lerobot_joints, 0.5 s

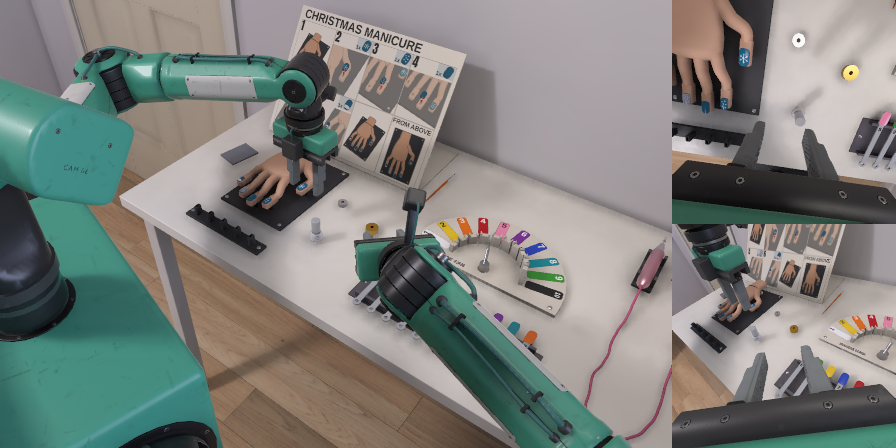R joints 84 41 -84 129 49 -42 44, 519 26 178, 46 76 -47, 86 -51 1, 40. L joints 89 54 -81 110 93 -99 71, 544 270 125, -1 0 -100, 26 -96 -1, 45. Torso joints 471. Base. Camera 63 -448 793, 45 59 -67, 79 -61 0
{"right_j1.pos": 83.8, "right_j2.pos": 41.3, "right_j3.pos": -83.9, "right_j4.pos": 128.8, "right_j5.pos": 48.9, "right_j6.pos": -42.1, "right_j7.pos": 44.2, "right_grip.pos": 37, "left_j1.pos": 89.2, "left_j2.pos": 53.9, "left_j3.pos": -80.7, "left_j4.pos": 109.8, "left_j5.pos": 92.8, "left_j6.pos": -98.7, "left_j7.pos": 71.4, "left_grip.pos": 41, "t1.pos": 470.8, "forward.pos": 0.0, "left.pos": 0.0, "turn_left.pos": 0.0}

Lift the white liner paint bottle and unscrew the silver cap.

{"right_j1.pos": 78.7, "right_j2.pos": 44.2, "right_j3.pos": -83.2, "right_j4.pos": 129.1, "right_j5.pos": 43.3, "right_j6.pos": -28.7, "right_j7.pos": 41.7, "right_grip.pos": 37, "left_j1.pos": 88.2, "left_j2.pos": 50.3, "left_j3.pos": -81.1, "left_j4.pos": 109.1, "left_j5.pos": 91.6, "left_j6.pos": -97.5, "left_j7.pos": 74.1, "left_grip.pos": 41, "t1.pos": 473.1, "forward.pos": -0.1, "left.pos": 0.0, "turn_left.pos": 0.0}
